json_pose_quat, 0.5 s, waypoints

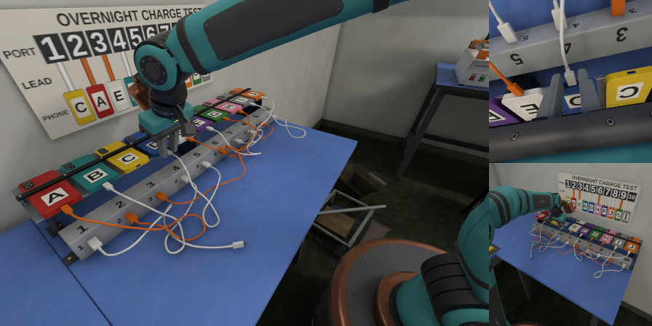R 742 -222 111, 27 -19 -94, 55 84 -1, 21. Camera 526 227 403, 5 -80 -59, -100 -4 -2
{"arm": {"position": [0.742, -0.222, 0.111], "rotation": [0.159, 0.281, 0.945, -0.052], "gripper": 0.021}}

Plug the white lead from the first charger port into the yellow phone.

{"arm": {"position": [0.719, -0.200, 0.135], "rotation": [0.140, 0.394, 0.906, -0.064]}}
